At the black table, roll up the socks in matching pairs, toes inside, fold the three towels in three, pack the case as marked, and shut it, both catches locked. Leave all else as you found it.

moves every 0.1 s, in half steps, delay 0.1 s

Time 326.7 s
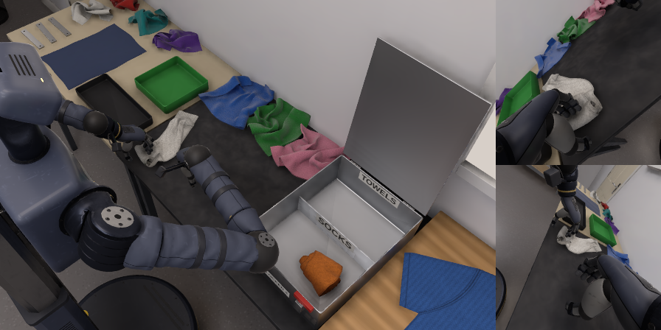C552 R450785463500600500460500592050t515514624i521580625m504579625r487580621l472582609e501737373 L402807502496600497417495445052t515487624i521420625m504420625r488419622l473417609e308731505

hold
L500504500500500500500
hold
L498502499
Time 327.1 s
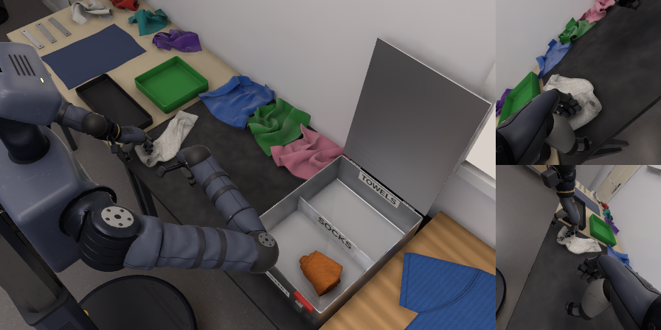C552 R450785463500600500460500592050t515514624i521580625m504579625r487580621l472582609e501737373 L402807502498600498417497445052t515487624i521420625m504420625r488419622l473417609e308731505

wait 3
L493502493499498502500
L489502485i500499501m500499501
L484502481499496502500
L484504481501496498500
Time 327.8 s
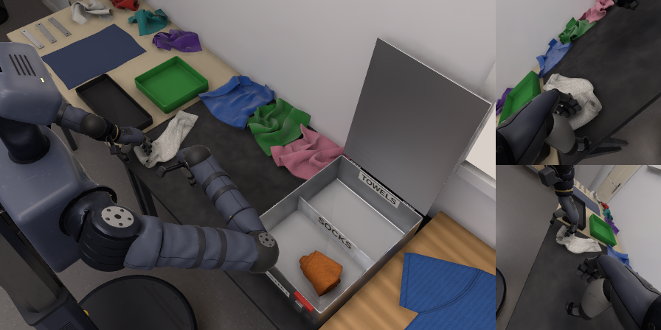C552 R450785463500600500460500592050t515514624i521580625m504579625r487580621l472582609e501737373 L401807500498600498417497444053t515487624i521419625m504419625r488419622l473417609e307731504

L480508479507496490500i500501500
L479512478513496482500m500501500
L479514478516496477500
L479514478519496477500i500502499
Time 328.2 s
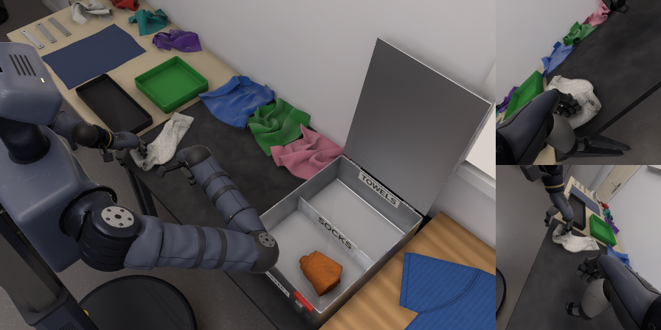C552 R450785463500600500460500592050t515514624i521580625m504579625r487580621l472582609e501737373 L398808496505600504419506442053t515487624i521419626m504418626r488419622l473417609e303731501

L480514476520496475500m500502499
L482514477518496474500e478518465
L483514479518496474500
L484514481519496477500m500502500
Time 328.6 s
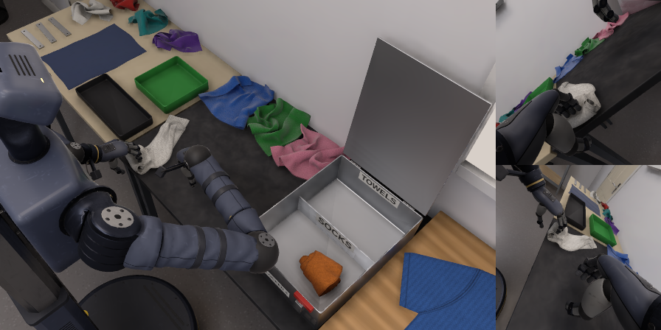C552 R450785463500600500460500592050t515514624i521580625m504579625r487580621l472582609e501737373 L395810492523596518424530442052t515487624i521420625m504419625r488419622l473418609e297733494

L482514480519496477500
L482516480520496475500
L485516480520496475500
L487514481520496475500
